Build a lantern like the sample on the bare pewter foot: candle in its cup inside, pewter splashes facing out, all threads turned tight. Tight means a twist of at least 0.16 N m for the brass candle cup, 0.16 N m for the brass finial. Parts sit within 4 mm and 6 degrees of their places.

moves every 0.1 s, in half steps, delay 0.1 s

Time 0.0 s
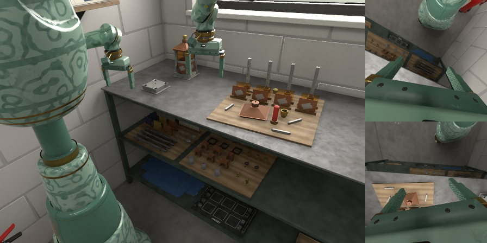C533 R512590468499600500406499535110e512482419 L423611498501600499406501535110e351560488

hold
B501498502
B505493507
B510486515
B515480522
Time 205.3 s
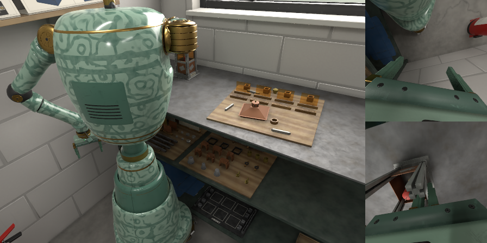C533 R439634602500600500421500561022e484562548 L358716513500600500409500458110e316607491

hold
R500494500
R500478500
R500460500
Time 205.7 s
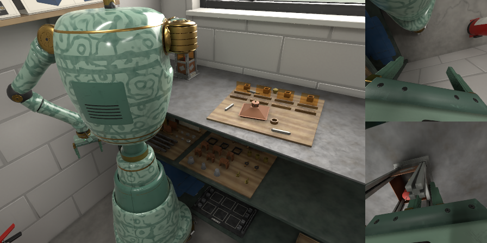C533 R439633602500600500421500561022e484562548 L358716513500600500409500458110e316607491

R500436500
R501418498e512446503
R505404493500496500500e519436502
R515408485500492500500
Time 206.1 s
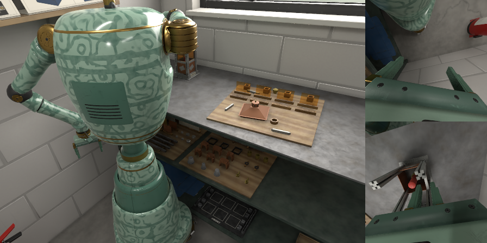C533 R439618601500600501421500561022e487554548 L358716513500600500409500458110e316607491

R544446463498484499500
R570488439498478499500
R584506427497476501500
R585510424497474501500
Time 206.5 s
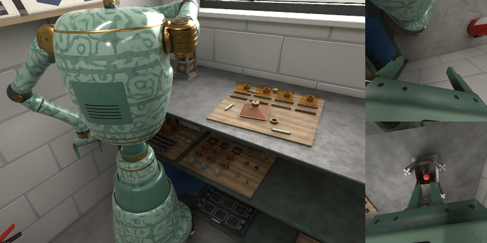C533 R449609592500600501414500550022e502545547 L358716513500600500409500458110e316607491

R583512423498474499500
R583512423498476499500
R585512424496476498500
R585512424496474498500
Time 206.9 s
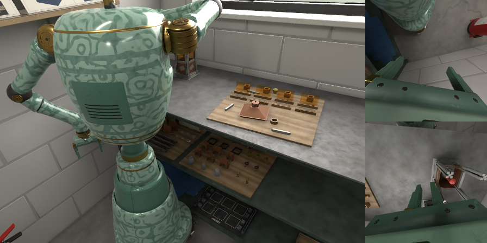C533 R467611576500600501406499533022e527543541 L358716513500600500409500458110e316606491

R583512425498474499500
R583512423498476499500
R586512422498476499500
R585512424496474498500
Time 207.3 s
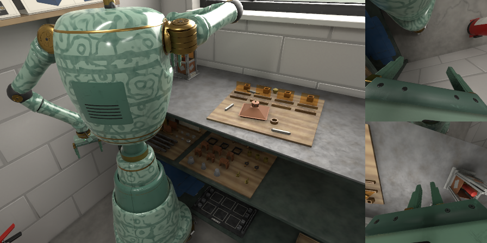C533 R485614560500600501401500515022e546545528 L358716513500600500409500458110e316606491

R585514424496474498500
R583514423498476499500
R583512423498476499500
R583512423498474499500
